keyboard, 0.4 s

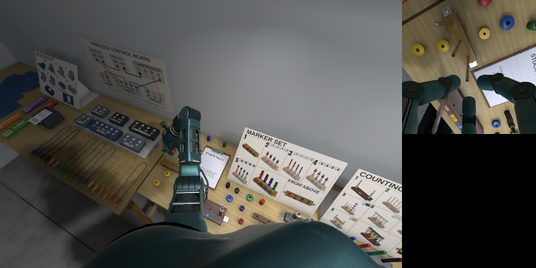R -111 699 435, 0 100 0, 99 0 14, 25, tips 0 -21 152, 18 10 152, -18 10 153. Base. Head -35 52. Camera 1662, 0 79 62, 100 0 0

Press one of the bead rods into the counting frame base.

> f13 s2
